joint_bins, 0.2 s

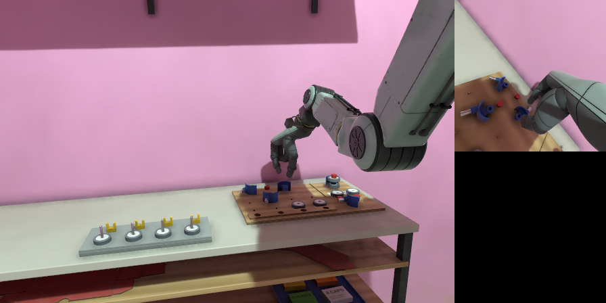R joints 93 29 76 17 -72 -27, 119 -672 83, 1 1 -100, 40 -92 -1, 17, tips 20 30 148, 21 80 149, 8 52 88, -13 49 78. Torso joints 646. Base. Camera 385 254 378, -9 -97 -23, -99 10 -4

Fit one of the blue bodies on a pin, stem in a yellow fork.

128 128 122 129 134 126 59 128 123 129 127 135 129 128 128 129 128 128 129 128 128 128 128
